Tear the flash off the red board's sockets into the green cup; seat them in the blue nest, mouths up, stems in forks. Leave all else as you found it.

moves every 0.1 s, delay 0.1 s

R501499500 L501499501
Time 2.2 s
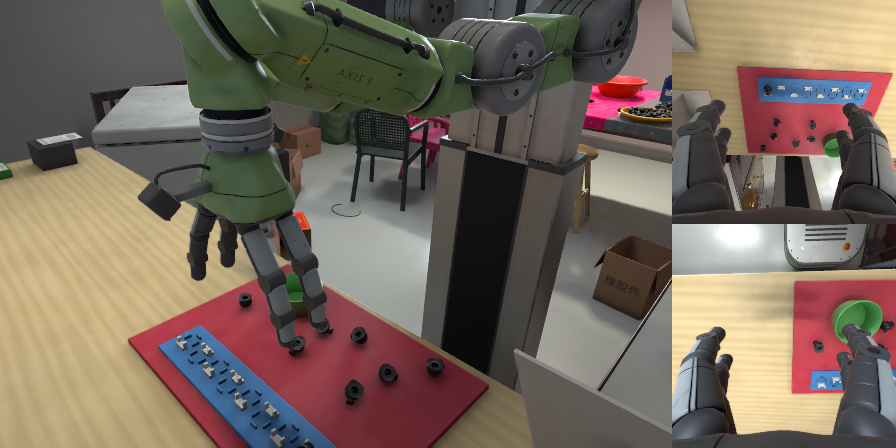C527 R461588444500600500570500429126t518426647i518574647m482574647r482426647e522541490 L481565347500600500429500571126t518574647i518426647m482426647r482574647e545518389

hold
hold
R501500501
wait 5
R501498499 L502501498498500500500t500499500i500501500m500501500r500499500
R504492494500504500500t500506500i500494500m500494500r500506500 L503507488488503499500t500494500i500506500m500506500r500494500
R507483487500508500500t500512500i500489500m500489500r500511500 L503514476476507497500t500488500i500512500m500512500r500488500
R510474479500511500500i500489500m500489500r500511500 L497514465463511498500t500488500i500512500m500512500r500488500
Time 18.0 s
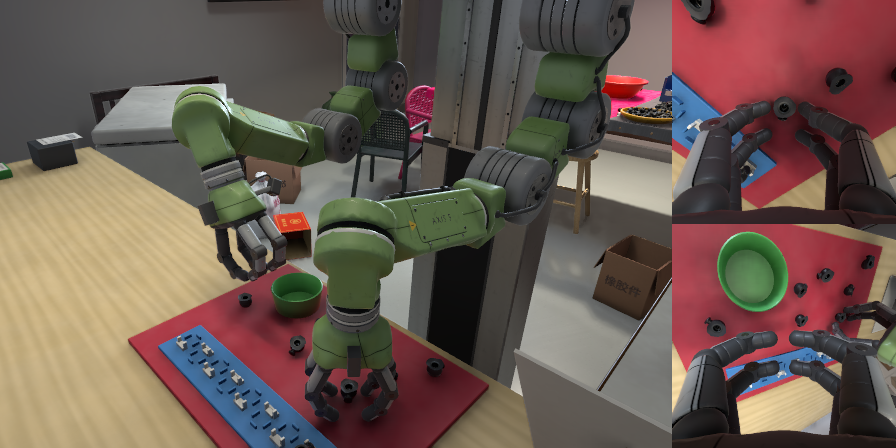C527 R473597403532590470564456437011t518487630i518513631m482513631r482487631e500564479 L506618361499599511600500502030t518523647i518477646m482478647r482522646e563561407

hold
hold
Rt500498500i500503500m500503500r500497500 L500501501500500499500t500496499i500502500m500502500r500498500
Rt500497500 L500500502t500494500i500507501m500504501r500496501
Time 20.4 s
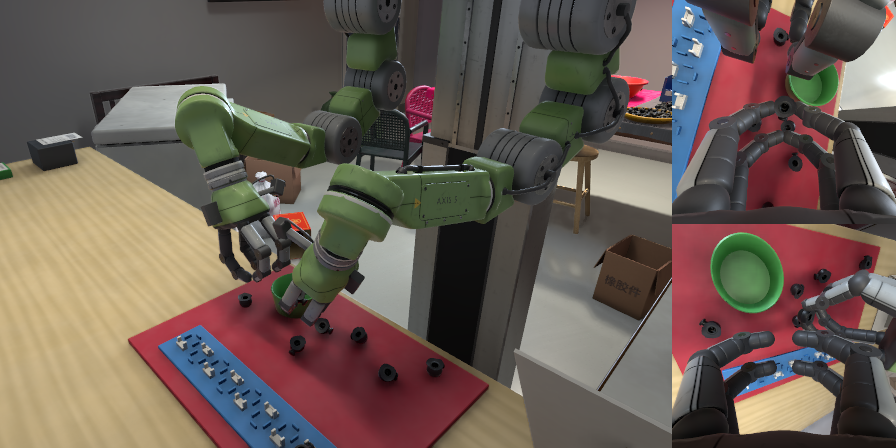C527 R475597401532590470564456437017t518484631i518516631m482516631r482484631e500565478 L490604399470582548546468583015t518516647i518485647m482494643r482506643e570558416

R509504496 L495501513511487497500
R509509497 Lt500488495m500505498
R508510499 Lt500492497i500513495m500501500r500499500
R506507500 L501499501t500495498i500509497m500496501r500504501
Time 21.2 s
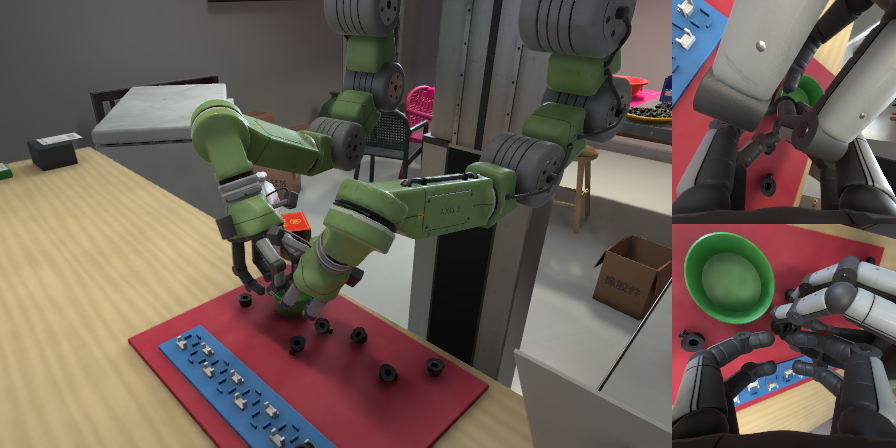C527 R479602400531590470564457437017t518484631i518516631m482516631r482484631e502568478 L489605402467578552535459584016t518517647i518484647m482490644r482509644e571559416

Rt500504500i500497500m500497500r500503500 Lt500490497i500513496m500504499r500496499
R500498500t500506500i500495500m500495500r500505500 Lt500491496m500502499r500498499
R499498500i500495500m500495500r500505500 Lt500492497i500512496m500501500
Rt500504500i500495500m500495500r500505500 Lt500493497i500511496m500499500r500501500
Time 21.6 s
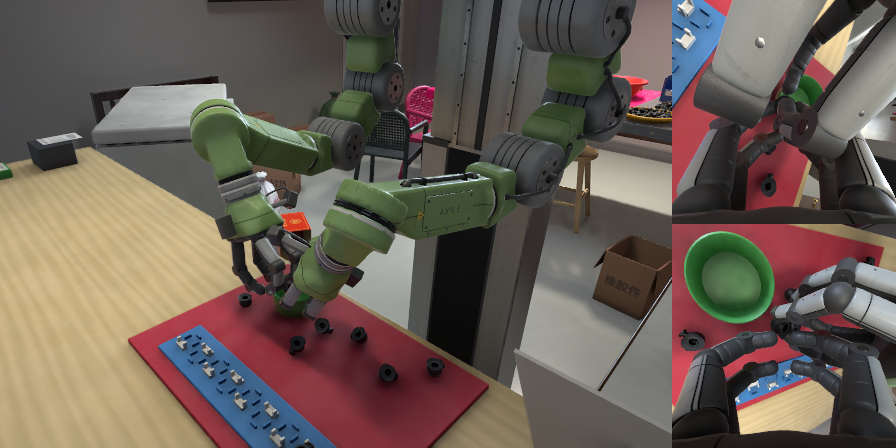C527 R479601399531590470564457437008t518489631i518513631m482513631r482487631e502568478 L489605402467578552535459584016t518516647i518484647m482493643r482507643e571559416

R501500501t500503500i500495500m500495500r500505500 Lt500494498i500510496m500498501r500502501
R503501500t500503500i500495500m500495500r500505500
R504502500t500503500i500495500m500495500r500505500
Rt500500499i500498498m500498498r500502498
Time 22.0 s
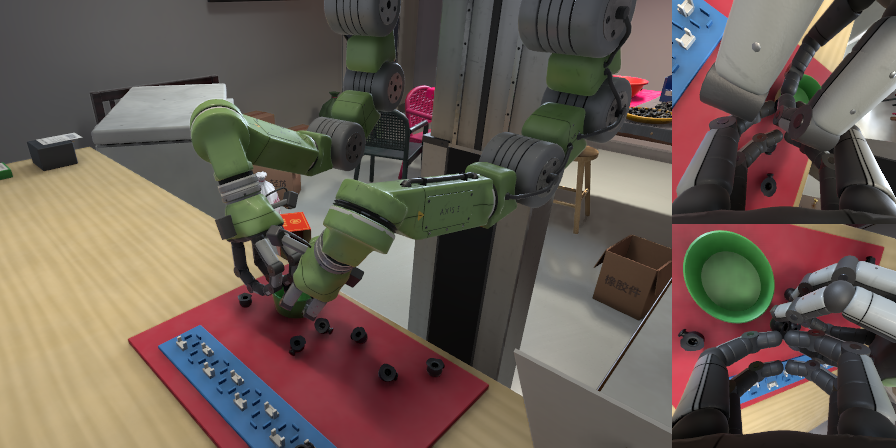C527 R480602399531590470564457437000t518492630i518507631m482507631r482493631e502568478 L489605402467578552535459584016t518516647i518484647m482491644r482509644e571559416

Rt500501499i500496497m500496497r500504497 Lt500492497i500512496m500501499r500499499
Rt500503498i500495497m500494497r500506497 Lm500502499r500498499
Rm500495498r500505498 Lt500493497i500509497m500499500r500501500
R501500500 Li500510497m500499501r500501501
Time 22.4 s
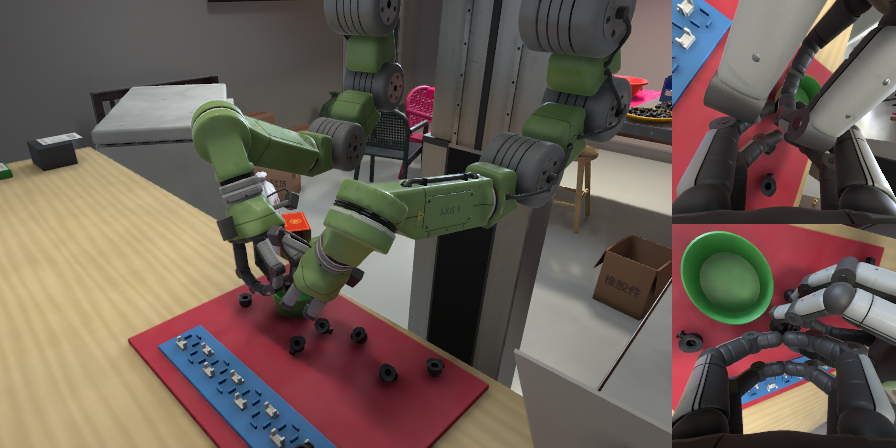C527 R480602399531590470564457437000t518492629i518506630m482506630r482494630e502568478 L489605402467578552535459584016t518516647i518484647m482492643r482508643e571559416

R503499499 Lt500492497i500511496m500500501r500500501
R504498498 Lt500491497i500514495m500503499r500497499
R505496497499500499500 Lt500489496i500516493m500506497r500494497
R505494496498501498500i500495497m500495497 Li500518493m500506497r500494497
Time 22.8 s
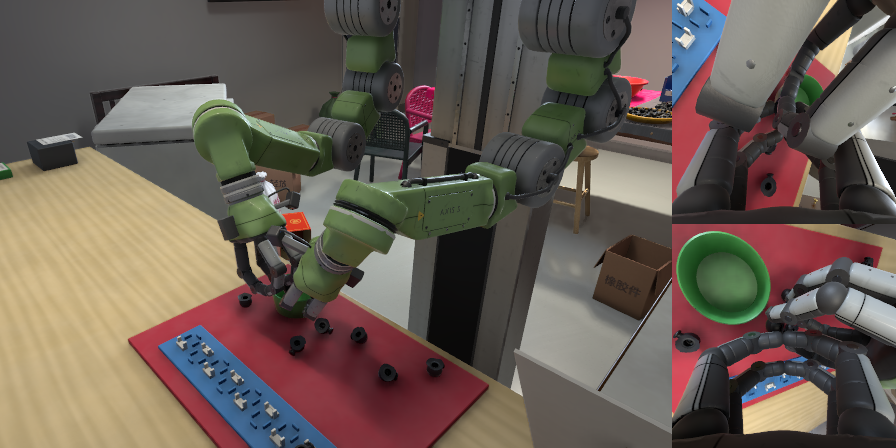C527 R481601398532590470564456437000t518493629i518506630m482506630r482494630e502568478 L489605402467578552535459584016t518516647i518484647m482493643r482507643e571559416

R504492496496502495500m500494497r500506497 Lt500488495m500506497r500494497
R500490496494503492500t500503498i500494496m500493496r500507496 Lt500490496i500515494m500502499r500498499
R492490499495503493500t500504498i500493496r500508496 Lt500494498i500510497m500497501r500503501
R487491503498502498500t500505497i500492495m500492495r500508495 L501500499499501500500
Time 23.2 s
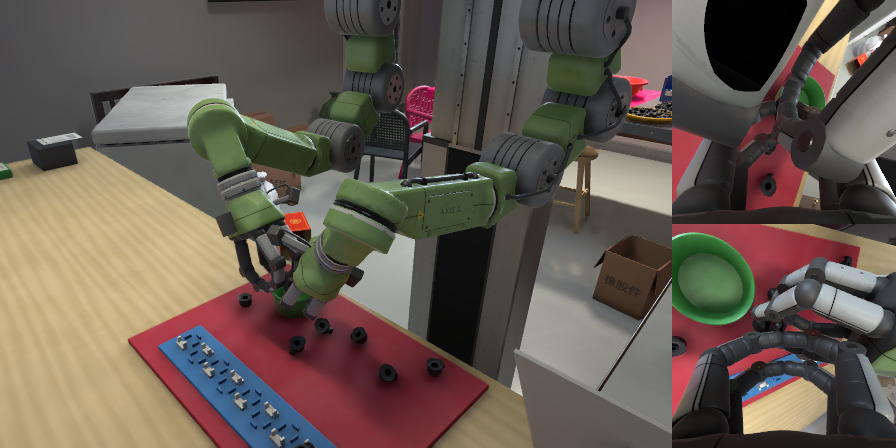C527 R481597396538585463557447438000t518493629i518505630m482506630r482494630e500569478 L489605402466578552535459584016t518516647i518484647m482493643r482507643e571559416

R492496511501501504500i500491495m500491495r500509495 L504500492494509503500
R501503518503501508500t500506497i500491494m500490494r500510494 L508499482488518506500
R507511526504502511500i500490494m500489494r500511494 L508498469483527509500
R509517531505502514500t500507496i500489493m500488493r500512493 L505498460480533510500t500492497i500512496m500502500r500498500
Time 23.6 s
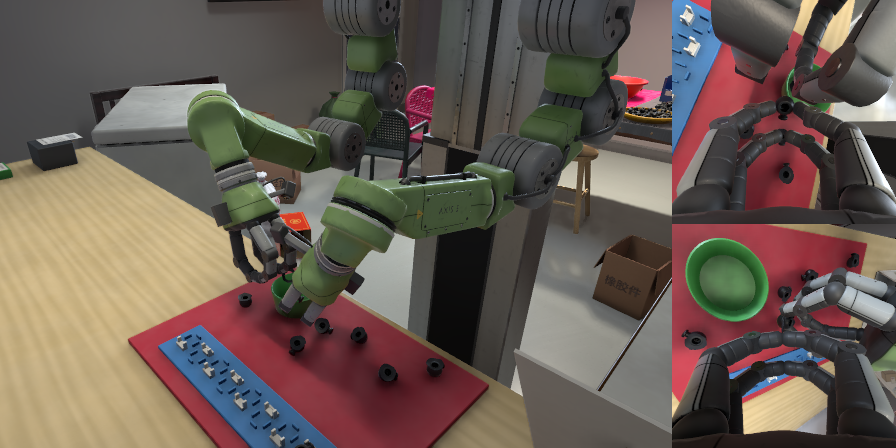C527 R479599403529589465561455435000t518493630i518505630m482506630r482494630e504569483 L491605394472583547557475578016t518516647i518484647m482491644r482509644e568558414

R508524527506503516500t500508495i500488492e525505529 L500498453479537509500t500490497i500514495m500504499r500496499e487498488
R506527518505503515500i500487492m500486492r500513492 L496498449479539508500t500489496i500516494m500506498r500494498
R504524509504502513500t500509495i500486491m500486491r500514491 L492498448481540506500t500488495i500517493m500506497r500494497
R502517503504502510500t500509494i500485490m500485490r500515490 L490498448482540504500r500495498
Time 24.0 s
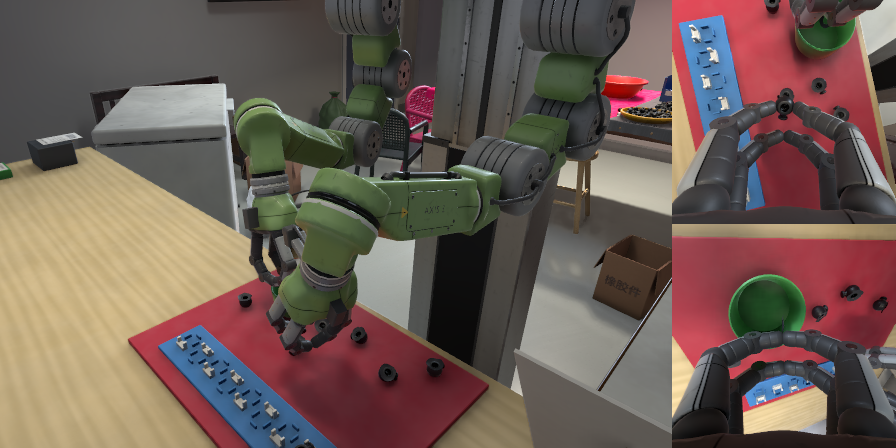C527 R481609412508595471566473430000t518493630i518505630m482506630r482494630e513572493 L490604373484593534593502537016t518516647i518484647m482493643r482506643e557556402

R501509501502501506500 L490499450484541503500m500504498r500496498
Rt500511493i500483488m500483489r500517489 L490500453485542502500t500490496i499516494m500503499r500497499
R501500501500500500500 L491503459486542501500
R501499501t500512491i500482486m500482487r500518487 L491507467487541499500i499515494
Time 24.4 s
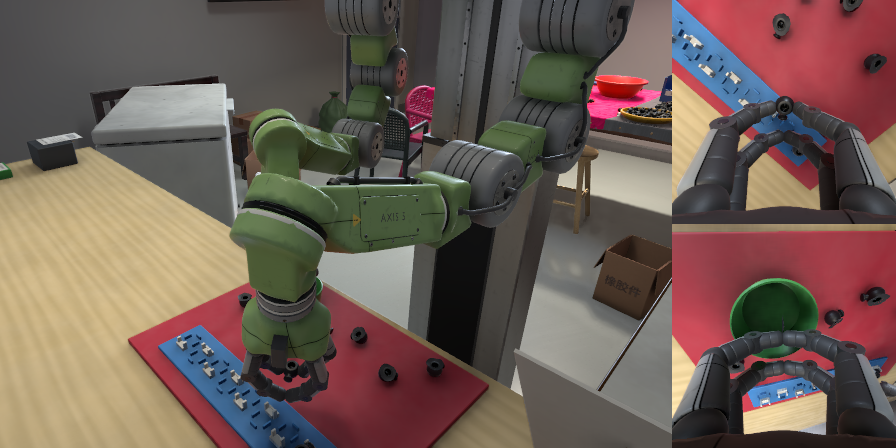C527 R481612412503596473567478429000t518494630i518505631m482506630r482494630e514573495 L487605352498598520597507476015t518516647i518484647m482493643r482506643e545554391

L493511480490536498500i499515494m500503499
Rt500512491i500480485m500480486r500520486 L495513491493529498500i499515494m500502499r500498499
L497509498496516499500
Rt500513489i500479483m500479484r500521484
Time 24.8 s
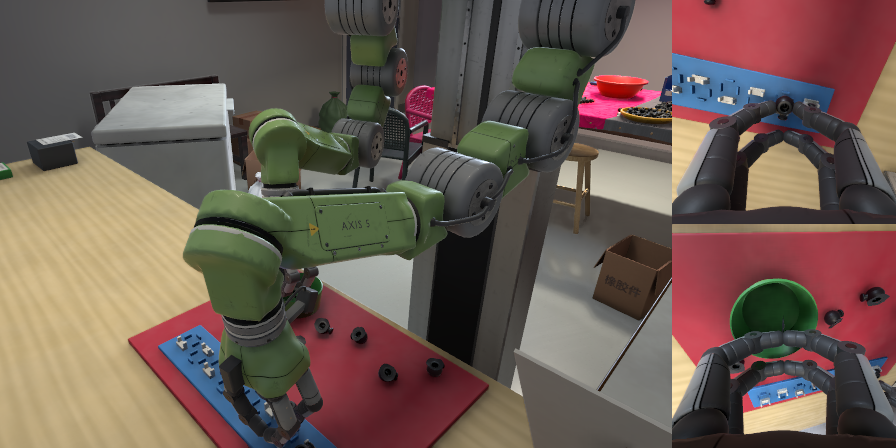C527 R481611412503596473567478429000t518494631i518505631m482505631r482494631e514573495 L484610346507599509579500439016t518516647i518484647m482493643r482507643e539556389

L501500501499501500500t500492497i499513495m500501500r500499500
Rt500514489i500478482m500478483r500522483 L501500501499500500500t500495498i499509497m500497501r500503501
Ri500477481m500477482r500523482 Li499508497m500496501r500504501
Rt500512491i500481486m500482487r500518487 L500500501i499508497r500504501
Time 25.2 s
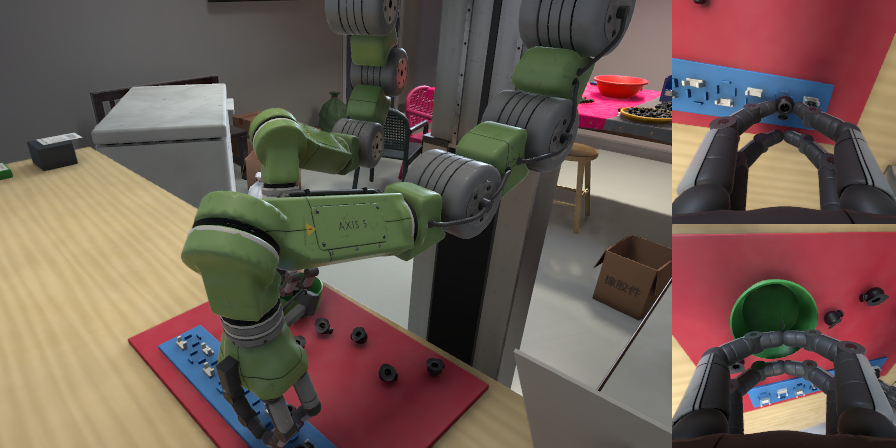C527 R481611412503596473567478429000t518494630i518506631m482505631r482494631e514573494 L484610346507599508579499438016t518517647i518484647m482491644r482508644e539557390

Rt500504497i500493496m500493496r500507496 L500504502498500502500i499508497r500502501
Rt500499500i500501500m500501500r500500501 L499508502496500504500i499508497
Rt500498500r500499500 L500511502497500503500
Rt500497500i500503500m500502500r500498500 L500510501
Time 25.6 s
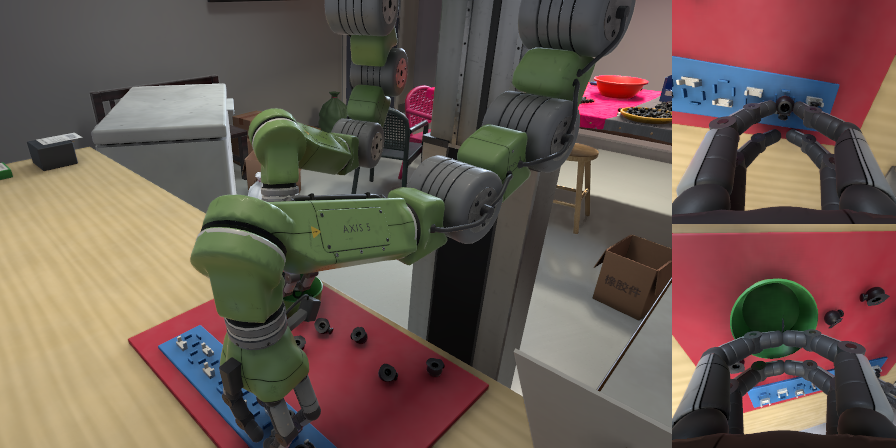C527 R481611412503596473567478429000t518493630i518506631m482507631r482493632e514573494 L484613346504600504579500438016t518517647i518484647m482489644r482511645e541560392

Rt500495500i500506500m500504499r500495499 L501508501
Rt500495500i500507500m500506499r500494499 L501505500
Rm500505500
Ri500503500r500497500
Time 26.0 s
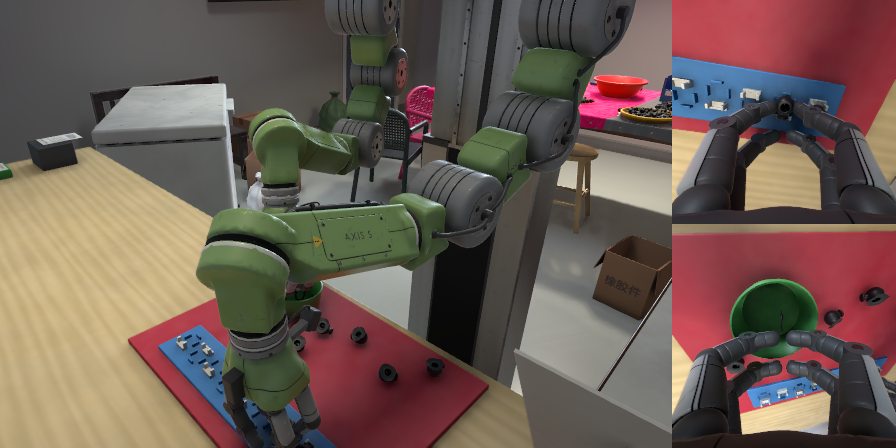C527 R481612412503596473567478429009t518488631i518512631m482512630r482488630e514573494 L484616346503600504579500438016t518517647i518484647m482489644r482511645e541561392

Li499509497
Li499509497
Li499509497
Li499508497
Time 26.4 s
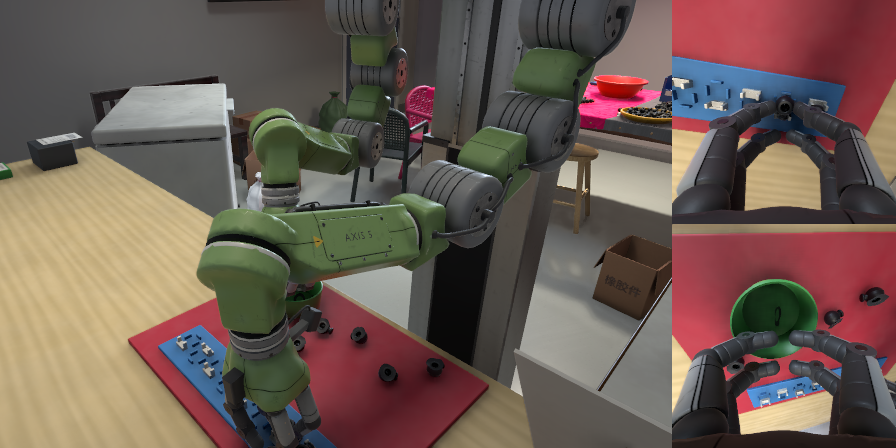C527 R481611412503596473567478429010t518487630i518513631m482513631r482487630e514573494 L484616346503600504579500438016t518517647i518484647m482489644r482511645e541561392

Li499508497
Li499509497
Li499509497
Li499508497
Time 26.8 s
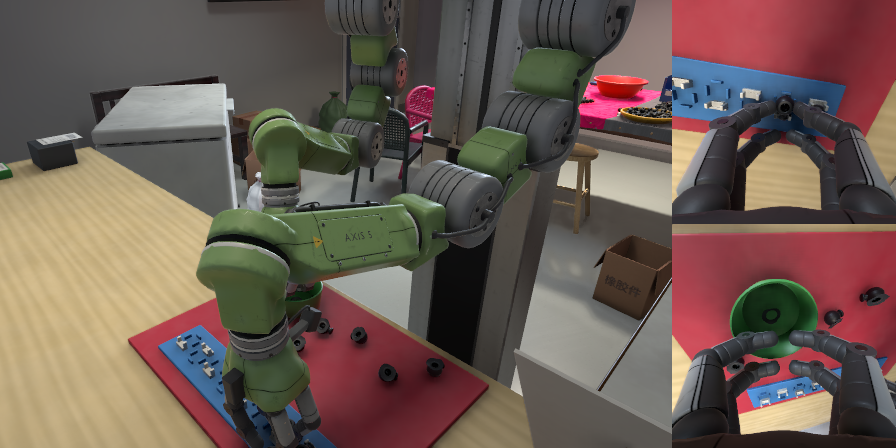C527 R481611412503596473567478429010t518487630i518513631m482513631r482487630e514573494 L484616346503600504579500438016t518517647i518484647m482489644r482511645e541561392

Li499508497
Li498508497
Li498509497
Li498509497
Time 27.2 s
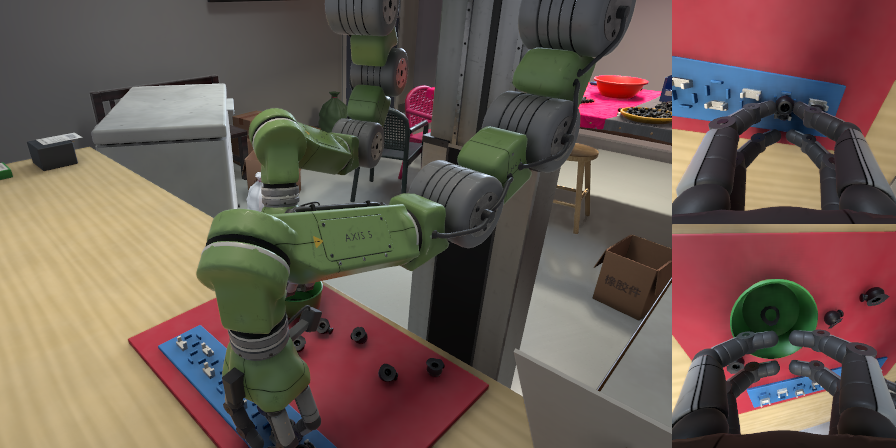C527 R481611412503596473567478429010t518487630i518513631m482513631r482487630e514573494 L484616346503600504579500438016t518517647i518484647m482489644r482511645e541561392

Li498508497
Li498508497
Li498508497
Li498508497
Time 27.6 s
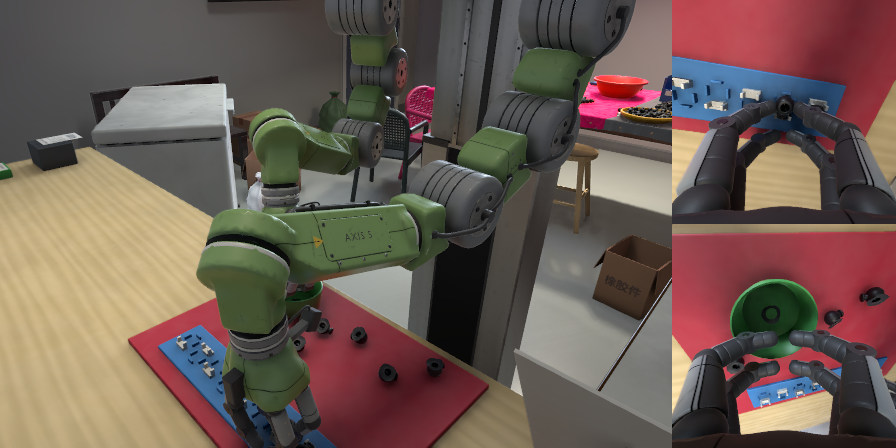C527 R481611412503596473567478429010t518487630i518513631m482513631r482487630e514573494 L484616346503600504579500438016t518517647i518484647m482489644r482511645e541561392

Li498508497
R501498501 Lt500496499i499506498
R501494500 Lt500499500i500502500
R500488500 Lt500501500i500499500m500499500r500501500
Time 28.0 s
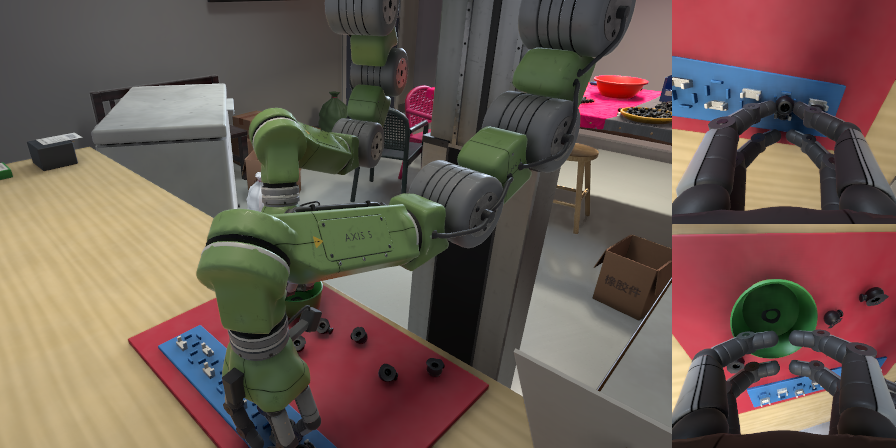C527 R481611412503596473566478429010t518487630i518513631m482513631r482487630e514572494 L484616346503600504579500438017t518517647i518484647m482489644r482511645e541561392

R498480500 Lt500501500i500498500m500498500r500502500
R493473498500499498500 Lt500502499m500497500r500503500
R484472494499497491500 Lt500503499i500498499m500497500r500503500
R476476491498495485500 Lt500506500i500494500m500493501r500508501
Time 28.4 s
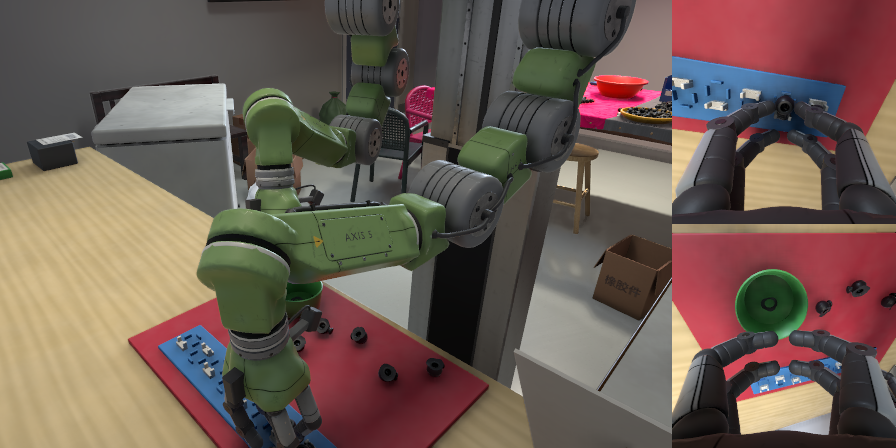C527 R478601410509596472567474430010t518487630i518513631m482513631r482487630e510568489 L484616346503600504579500438021t518519647i518482647m482487644r482513645e541561392

R474487491497494482500 L500499501t500504500i500495500m500492501r500508501
R478495493497494483500 L500497501m500493501r500508501
R487499497498496490500 L501494501m500495501r500505501
L502490501m500497501
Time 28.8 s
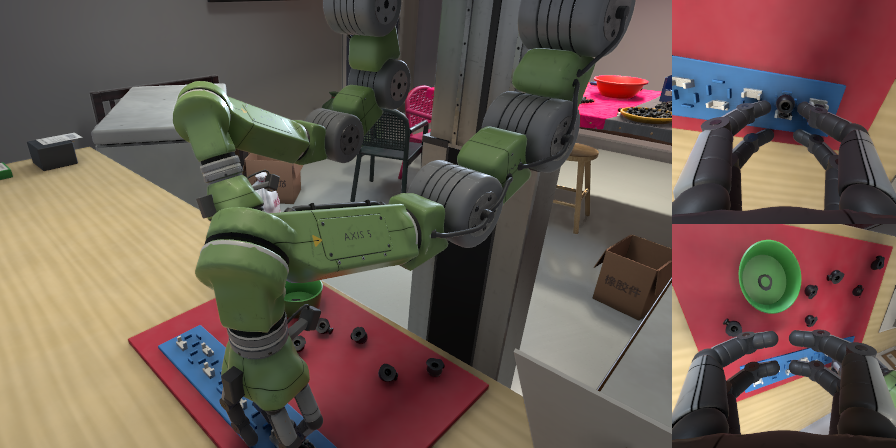C527 R469597407532590471564457436010t518487630i518513631m482513631r482487630e499564480 L484615346504600504579500438030t518523647i518477647m482479646r482521646e541561392

L504483503
L506477507499502500500
L512477518499512499500
L518482529500522496500
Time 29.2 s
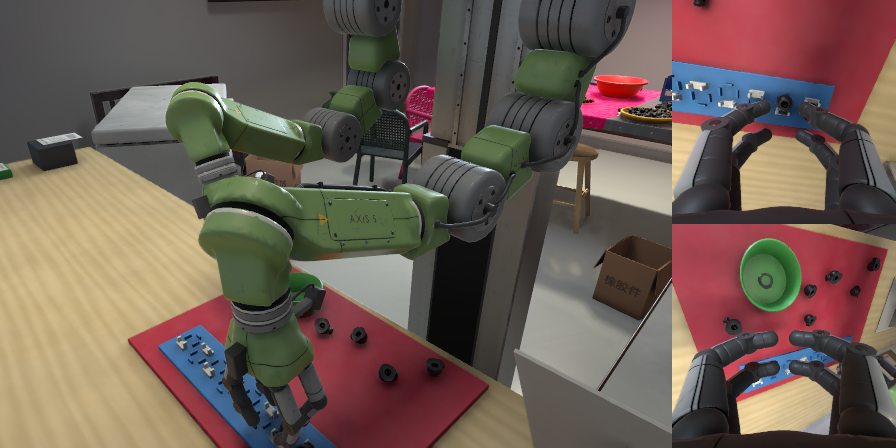C527 R470597407532590471564457437010t518487630i518513631m482513631r482487630e499564480 L486607349504600503574499433030t518523647i518477647m482478646r482522646e543560395

L522489537500532494500
L524494542500539492500
L526499544502542491500
L527501544503542490500
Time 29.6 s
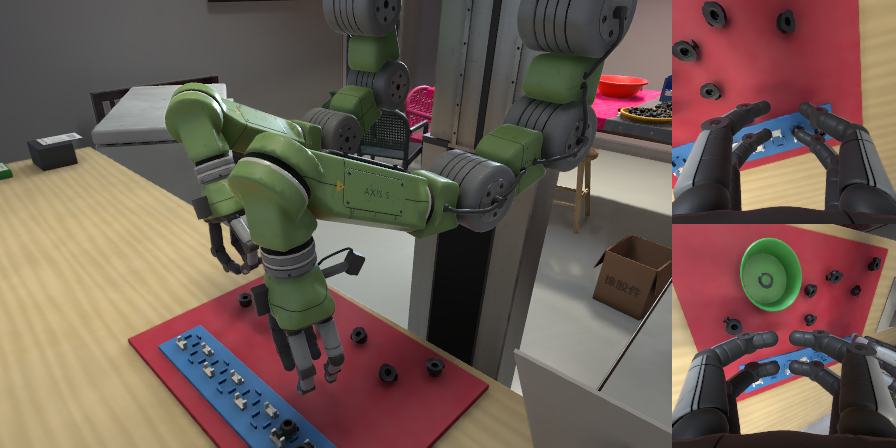C527 R469597407532590471564457437010t518487630i518513631m482513631r482487630e499564480 L496604366514599498531494405030t518523647i518477647m482478646r482522646e551561406

R501499500 L529503544505542490500
L529504543506542489500
Re499501499 L528506539507542488500e524482522
L524508534508540488500
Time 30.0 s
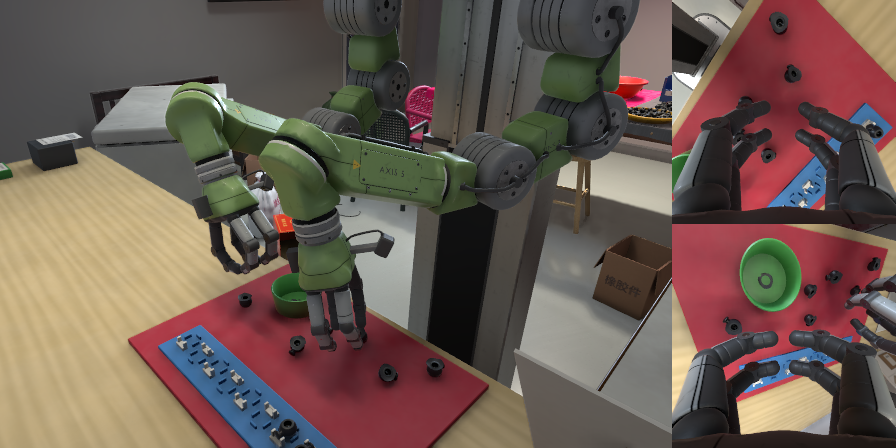C527 R470597407532590471564457437010t518487630i518513631m482513631r482487630e499564480 L508605383526596493470501405030t518523647i518477647m482478646r482522646e562557417

L517510525508534490500
L511512515506525492500
L506507507503513495500
hold
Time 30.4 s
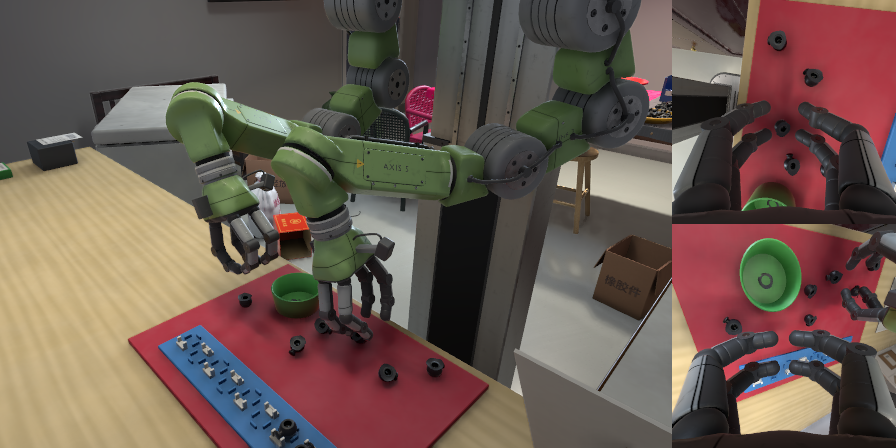C527 R469597407532590471564457437010t518487630i518513631m482513631r482487630e499564480 L513609390533594489438513423030t518523647i518477647m482478646r482522646e566557421

L501500501
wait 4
R501499500
hold
hold
Lm500499500r500501500
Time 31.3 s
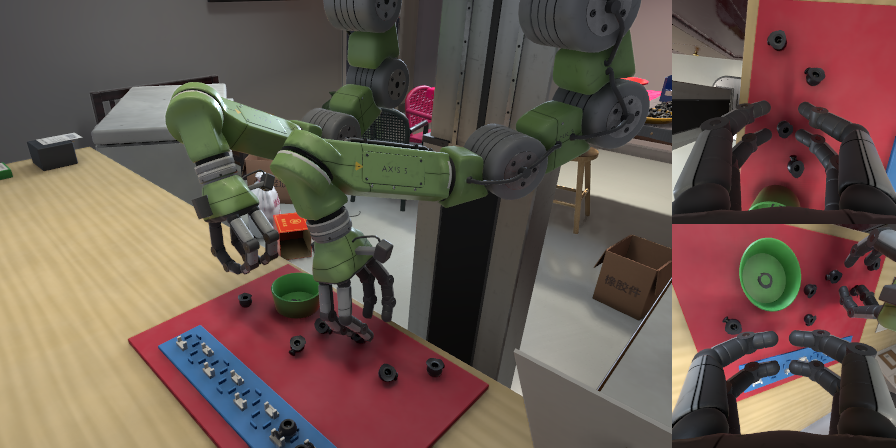C527 R470597407532590471564457437010t518487630i518513631m482513631r482487630e499564480 L513609390534594489438514423030t518523647i518477647m482478646r482522646e566557421

L501502501501501501500t500504500i500496499m500495500r500505500
L501505501
L501507500i500496500
L501509500
L501511500
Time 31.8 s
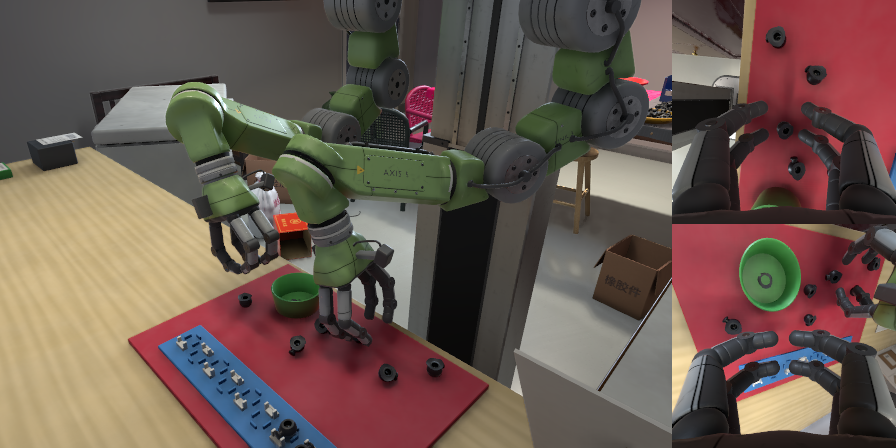C527 R470597407532590471564457437010t518487630i518513631m482513631r482487630e499564480 L513611390533594490437514423038t518527647i518473646m482473646r482527647e566560421

L501511501
L501509501
L501506500
hold
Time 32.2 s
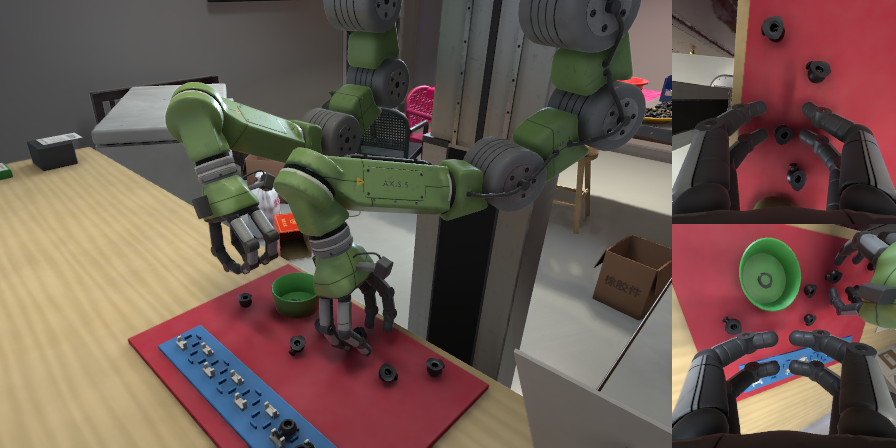C527 R470597407532590471564457437010t518487630i518513631m482513631r482487630e499564480 L514616390533594490437514423038t518527647i518473647m482473646r482527646e566563421

hold
hold
Lr500501501
hold
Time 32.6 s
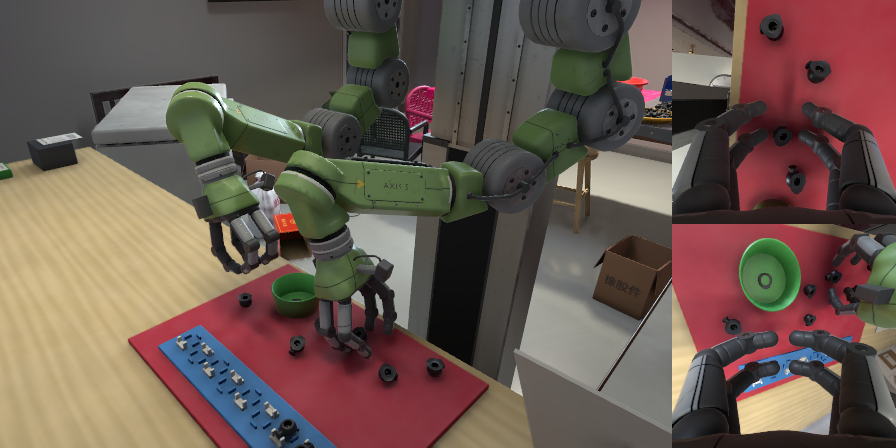C527 R470597407532590471564457437010t518487630i518513631m482513631r482487630e499564480 L514616390533594490437514423038t518527647i518473647m482473646r482526646e566563421

R501499501
Lr500502501
hold
hold
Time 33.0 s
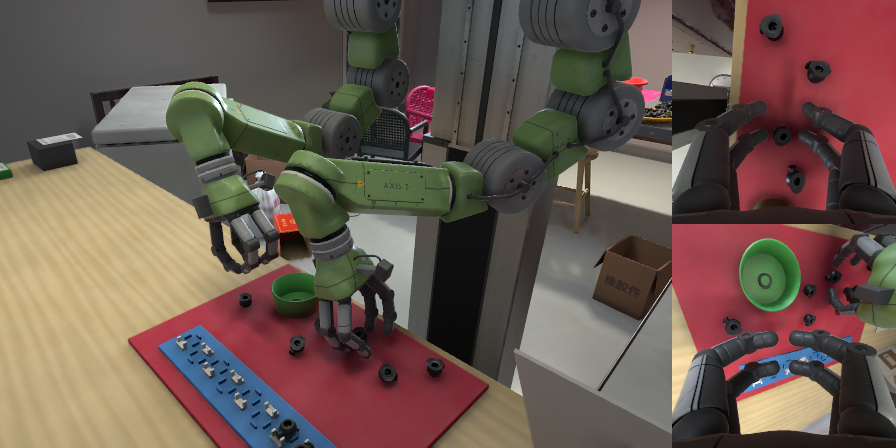C527 R470597407532590471564457437010t518487630i518513631m482513631r482487630e499564480 L514616390533594490437513423038t518527647i518473647m482473646r482526646e566563421

hold
hold
hold
Lr500503501
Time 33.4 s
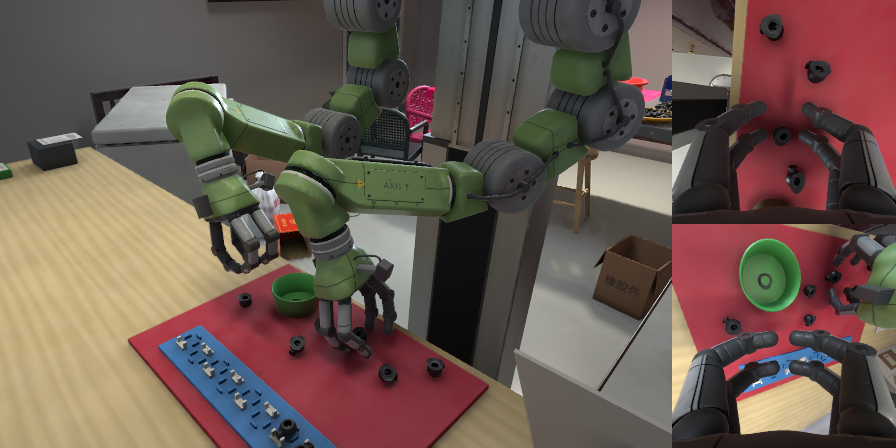C527 R470597407532590471564457437010t518487630i518513631m482513631r482487630e499564480 L514616390533594490437513423038t518527647i518473647m482473646r482526646e566563421

hold
hold
hold
Lt500499500i500501500r500502501
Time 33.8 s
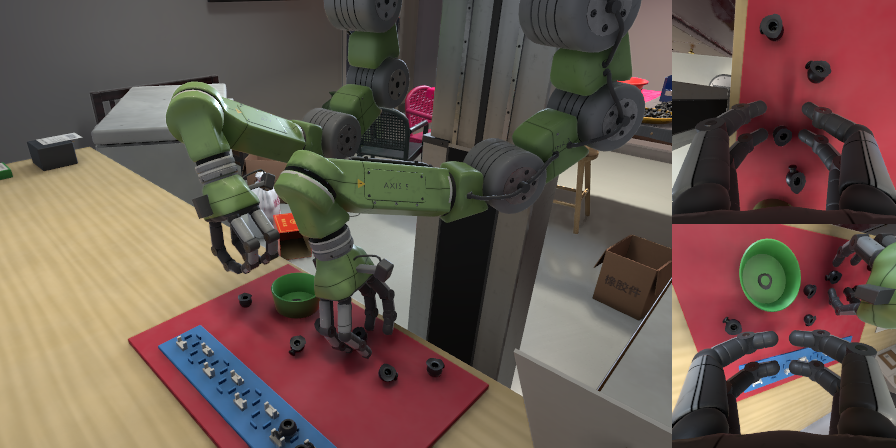C527 R470597407532590471564457437010t518487630i518513631m482513631r482487630e499564480 L514616390533594490437513423038t518527647i518473647m482473646r482526647e566563421

L501501502500500499500t500494500i500507500m500506500r500494500
L502501503t500488500i500512500m500511500r500488500
L502501503t500488500i500512500m500511500
L503501503t500498499i500503499m500502499r500497499e502497501
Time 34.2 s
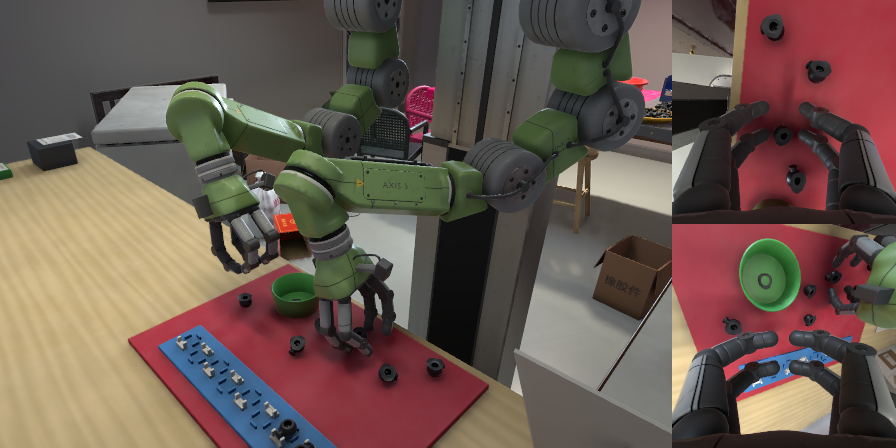C527 R470597407532590471564457437010t518487630i518513631m482513631r482487630e499564480 L514616391533594490437514423023t518519647i518480647m482479646r482522647e566562421

L503501503t500496498i500508497m500507498r500493497
L503501503t500494497i500511496m500511496r500488496
Lt500491498i500512496m500513496r500486496
Lt500494498m500512496r500488496
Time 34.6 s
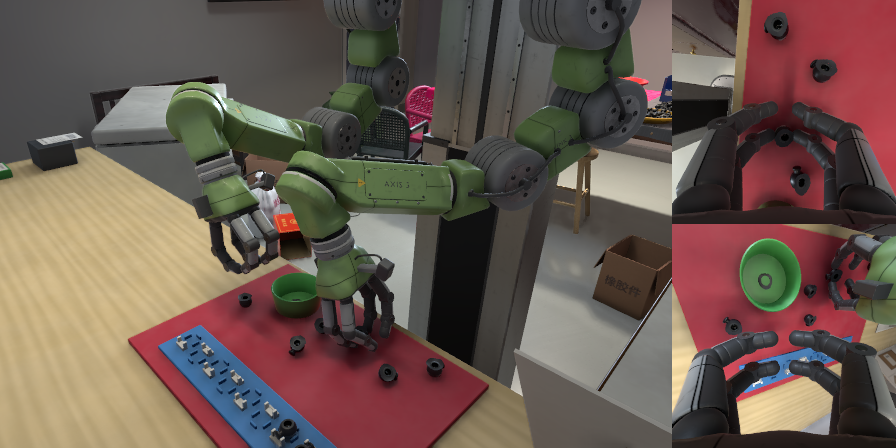C527 R470597407531590471564457437010t518487630i518513631m482513631r482487630e499564480 L514617392533594490437514423006t518512644i518490644m482483646r482517646e567562421

hold
hold
L501497500
L501496500500500502500
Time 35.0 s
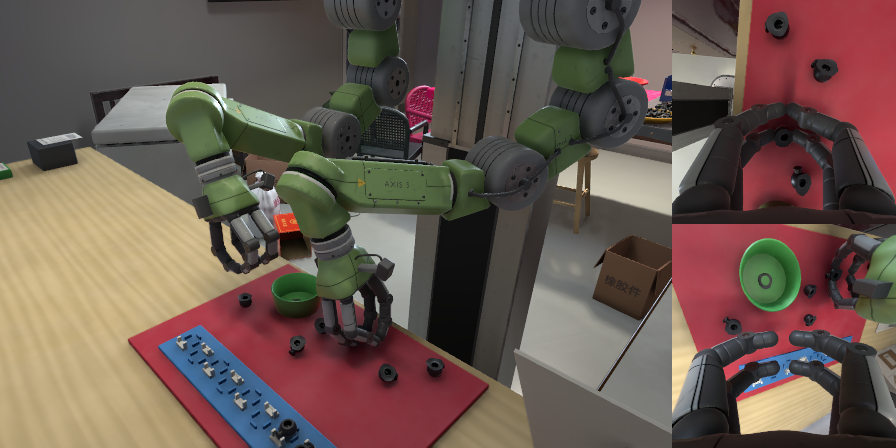C527 R470597407532590471564457437010t518487630i518513631m482513631r482487630e499564480 L514616392533594490437514423000t518509643i518494642m482483646r482516646e567561421

L503499497501500510500
L505502493502500520500
L506503491503500525500
L506502492502500524500
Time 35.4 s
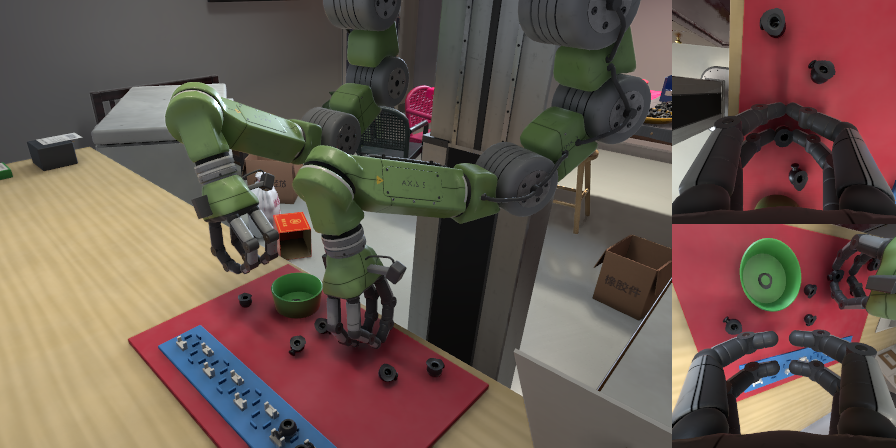C527 R469597407532590471564457437010t518487630i518513631m482513631r482487630e499564480 L515617390515599492436504423000t518509643i518495642m482483646r482516646e578569424

L504502494501500515500
L501502498
L499501500500500501500
hold
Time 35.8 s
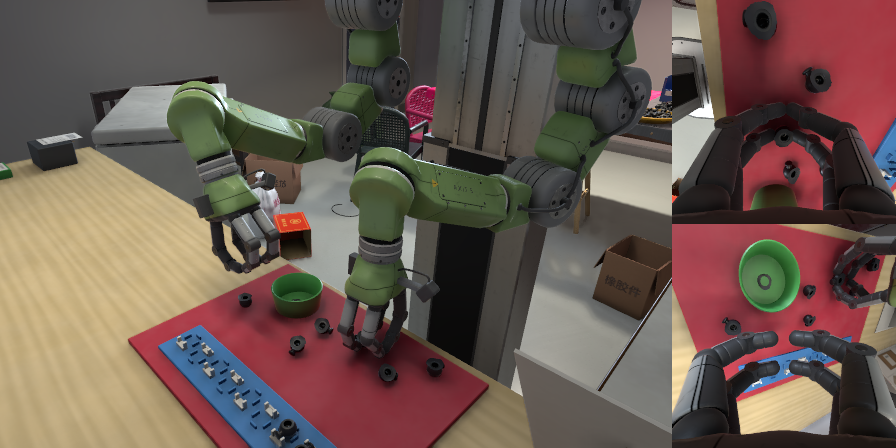C527 R470597407531590471564457437010t518487630i518513631m482513631r482487630e499564480 L516618388497600494436493423000t518509643i518495642m482483646r482516646e584572427

hold
hold
hold
hold
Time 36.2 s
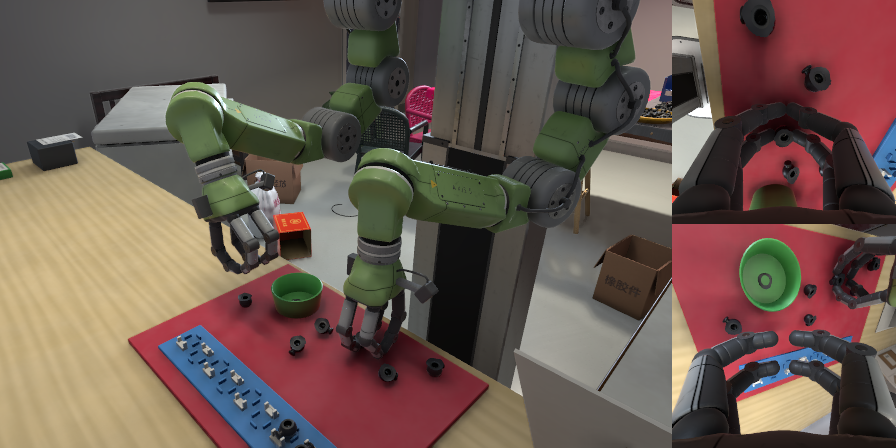C527 R470597407532590471564457437010t518487630i518513631m482513631r482487630e499564480 L515618388497600494436493423000t518509643i518495642m482483646r482516646e584572427

hold
L501499502493500500500
L501498503487500501500
L501499503490500501500
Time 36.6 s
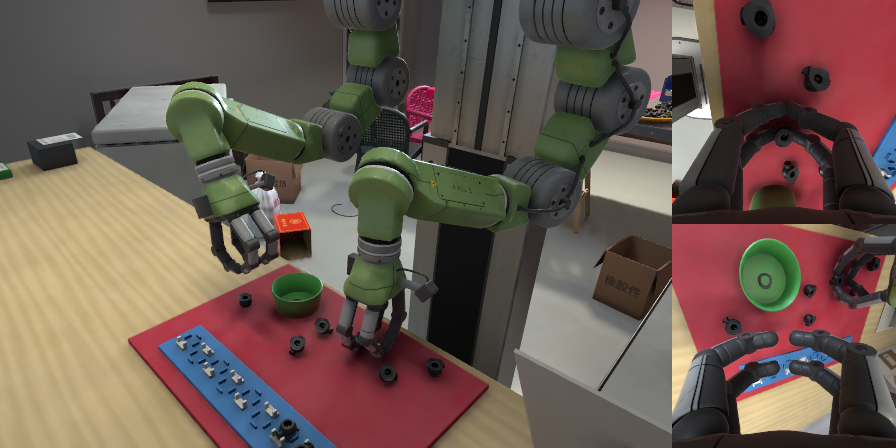C527 R470597407532590471564457437010t518487630i518513631m482513631r482487630e499564480 L515618388497599488436488424000t518509643i518495642m482483646r482516646e587573428

L501500502496500501500
hold
L500500500
hold
